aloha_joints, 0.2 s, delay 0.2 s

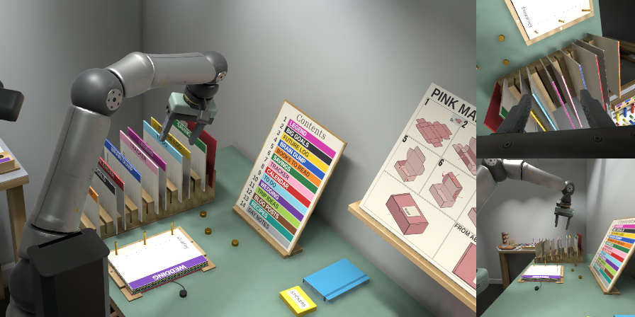R joints 57 28 -14 80 27 80 -60, 325 -472 283, 28 21 -94, 24 93 28, 66. Torso joints 494. Camera -1069 356 1282, 68 -49 -54, -56 -83 6
[0.996, 0.495, -0.249, 1.388, 0.463, 1.404, -1.043, 0.60, 0.494]

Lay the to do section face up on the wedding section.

[0.822, 0.673, -0.256, 1.055, 0.196, 1.442, -1.029, 0.60, 0.494]
